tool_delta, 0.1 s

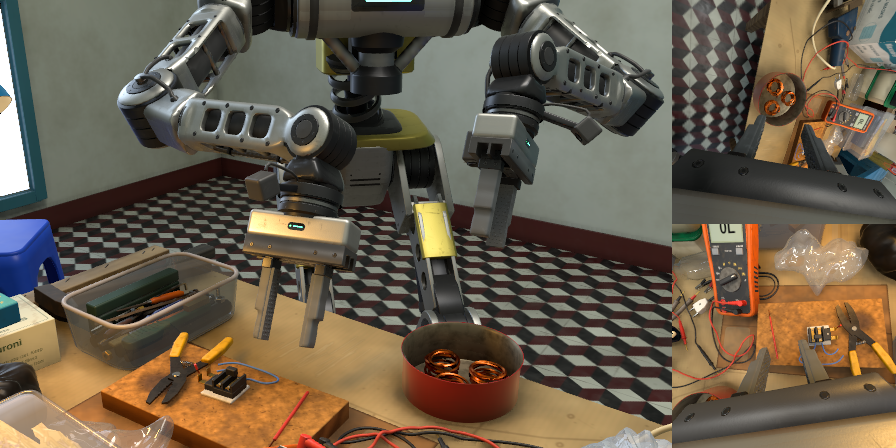R -53 347 628, -18 85 -49, -94 0 34, 40. L 173 275 729, -22 86 -46, -47 -51 -72, 50. Camera 440, 0 34 94, 100 0 0

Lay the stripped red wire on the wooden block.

R504515473500500500510 L500500500
